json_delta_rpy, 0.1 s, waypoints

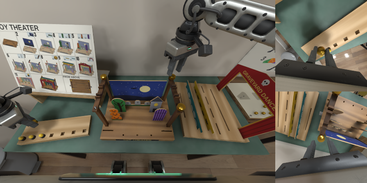R 437 -150 252, 0 0 -100, -50 87 0, 38. L 281 461 93, 1 0 -100, -64 -77 0, 26. Base. Head 0 52. Camera 115 0 526, 61 0 -79, 0 -100 0

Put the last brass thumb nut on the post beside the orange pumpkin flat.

{"right": {"position": {"x": 0.1, "y": -0.2, "z": -0.2}}, "left": {"position": {"x": -0.1, "y": -66.9, "z": 47.0}, "rotation": {"roll": -0.1, "pitch": 0.5, "yaw": 24.4}, "grip": 0.00}, "head": {"pan": -0.3, "tilt": -0.7}}
